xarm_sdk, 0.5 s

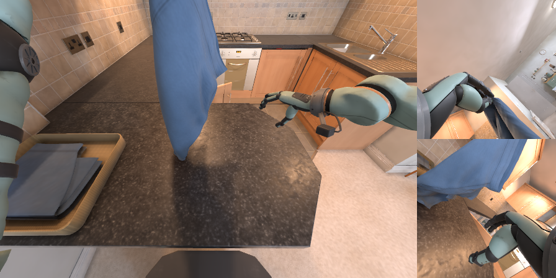R 498 -193 1104, 33 27 -91, 70 58 42, 60, tips 13 3 105, 18 76 105, 3 76 105. L 529 69 1530, 3 -88 -47, -2 47 -88, 0, tips 11 -39 101, 19 -46 105, 3 -46 104. Base. Head 0 39. Camera 147 -1 1366, 69 0 -73, 0 -100 0
right.set_servo_cartesian([497.5, -193.1, 1104.1, 155.1, 0.2, 129.8])
right.set_gripper_position(638)
right.move_thumb(12.7, 2.8, 104.6)
right.move_index(17.7, 75.9, 105.1)
right.move_middle(3.5, 75.8, 105.3)
left.set_servo_cartesian([528.9, 69.2, 1530.2, -118.1, -0.2, -177.9])
left.set_gripper_position(0)
left.move_thumb(11.3, -39.2, 101.5)
left.move_index(18.6, -46.0, 105.0)
left.move_middle(3.2, -46.1, 104.1)
base.move(0.0, 0.0, 0.0)
head.move(0.1, 39.0)

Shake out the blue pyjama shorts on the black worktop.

right.set_servo_cartesian([497.3, -192.7, 1104.2, 155.1, 0.2, 129.8])
right.set_gripper_position(636)
right.move_thumb(12.8, 3.1, 104.0)
right.move_index(17.7, 76.0, 105.0)
right.move_middle(3.5, 76.3, 105.3)
left.set_servo_cartesian([528.4, 69.7, 1530.9, -118.3, -0.2, -177.9])
left.move_thumb(17.4, -66.4, 83.9)
left.move_index(15.6, -22.7, 91.9)
left.move_middle(3.6, -37.0, 99.3)
